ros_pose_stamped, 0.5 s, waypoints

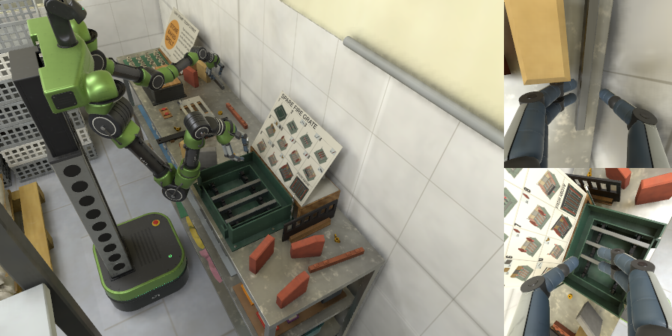R 482 -428 307, 43 -26 -87, -84 -46 -28, 27, tips 0 -22 145, 12 22 147, -12 22 147. L 790 527 55, 23 21 -95, 97 2 24, 32, tips 0 25 146, 12 -24 147, -12 -24 147. Base. Camera 28 -1333 1247, 34 62 -71, 88 -47 1
right_pose: {position: {x: 0.4822, y: -0.4278, z: 0.3067}, orientation: {x: -0.813, y: 0.522, z: -0.258, w: 0.008}}
right_gripper: {position: 0.0273}
right_thumb: {thumb_x: 0.0000, thumb_y: -0.0224, thumb_z: 0.1453}
right_index: {index_x: 0.0115, index_y: 0.0218, index_z: 0.1468}
right_middle: {middle_x: -0.0115, middle_y: 0.0221, middle_z: 0.1466}
left_pose: {position: {x: 0.7899, y: 0.5274, z: 0.0552}, orientation: {x: 0.681, y: 0.716, z: 0.157, w: 0.009}}
left_gripper: {position: 0.0322}
left_thumb: {thumb_x: 0.0000, thumb_y: 0.0254, thumb_z: 0.1458}
left_index: {index_x: 0.0115, index_y: -0.0239, index_z: 0.1468}
left_middle: {middle_x: -0.0115, middle_y: -0.0238, middle_z: 0.1466}
base: {forward: 0.0000, left: 0.0000, turn_left: 0.000}

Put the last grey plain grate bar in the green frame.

right_pose: {position: {x: 0.4823, y: -0.4280, z: 0.3066}, orientation: {x: -0.813, y: 0.522, z: -0.259, w: 0.008}}
right_gripper: {position: 0.0267}
right_thumb: {thumb_x: 0.0000, thumb_y: -0.0218, thumb_z: 0.1452}
right_index: {index_x: 0.0115, index_y: 0.0226, index_z: 0.1461}
right_middle: {middle_x: -0.0115, middle_y: 0.0226, middle_z: 0.1457}
left_pose: {position: {x: 0.7917, y: 0.5260, z: 0.0350}, orientation: {x: 0.681, y: 0.715, z: 0.158, w: 0.009}}
left_gripper: {position: 0.0323}
left_thumb: {thumb_x: 0.0000, thumb_y: 0.0255, thumb_z: 0.1457}
left_index: {index_x: 0.0115, index_y: -0.0240, index_z: 0.1467}
left_middle: {middle_x: -0.0115, middle_y: -0.0239, middle_z: 0.1465}
base: {forward: 0.0000, left: -0.0002, turn_left: 0.000}
